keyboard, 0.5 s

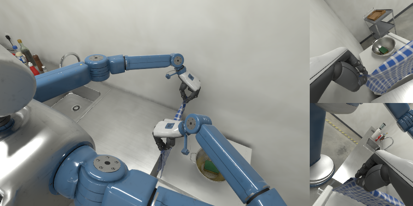R 64 785 452, -1 100 2, -90 -2 44, 0, tips 20 51 177, 34 68 177, 6 67 177, -14 61 79, -31 59 72. L 240 789 797, 1 100 -1, -89 1 45, 0, tips 23 -49 174, 34 -67 177, 5 -62 174, -15 -61 80, -31 -59 72. Camera 1149, 2 72 69, 100 -3 0

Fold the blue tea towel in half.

R> a16 f3 w8 L> a16 f3 w8
